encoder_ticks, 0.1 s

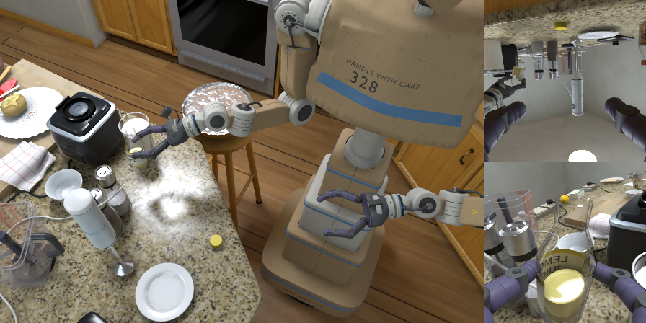R joints 3 -12 29 117 25 -32 80, 409 -567 178, 64 -72 -25, -76 -62 -18, 46, tips 0 -31 145, 0 31 146. L joints 59 30 -122 111 40 -17 -40, 362 -31 155, 49 -86 -18, 87 49 0, 76, tips 0 47 146, 0 -46 147. Torso joints 655. Camera 865 -18 1024, -52 -26 -81, -45 90 0
2077,1915,2382,3381,2331,1679,2961,46,0,-31,145,0,31,146,2721,2389,663,3311,2498,1854,1593,76,0,47,146,0,-46,147,655

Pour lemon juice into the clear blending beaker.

2077,1915,2382,3381,2331,1679,2960,31,0,4,131,0,-17,121,2721,2389,663,3311,2499,1854,1593,76,0,46,147,0,-46,147,655
